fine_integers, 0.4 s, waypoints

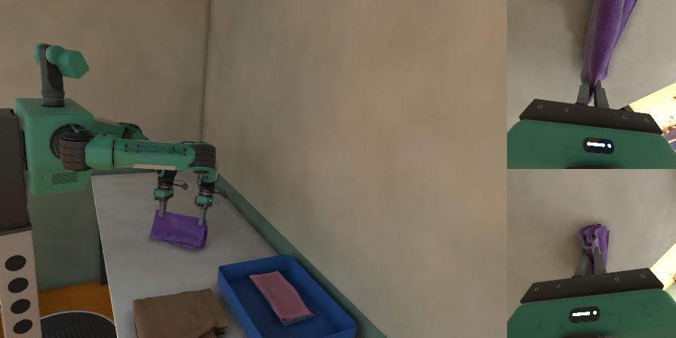R 583 -213 104, -26 -23 -94, -70 -62 35, 10. L 459 -68 108, -14 -12 -98, -74 -65 18, 10. Base. Camera -205 -1481 889, 61 73 -32, 79 -61 11
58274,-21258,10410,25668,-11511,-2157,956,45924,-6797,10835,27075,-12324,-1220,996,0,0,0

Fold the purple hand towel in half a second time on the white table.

59589,-20025,9064,25829,-11574,-1990,583,47253,-5607,9399,27065,-12321,-1248,535,3,15,2
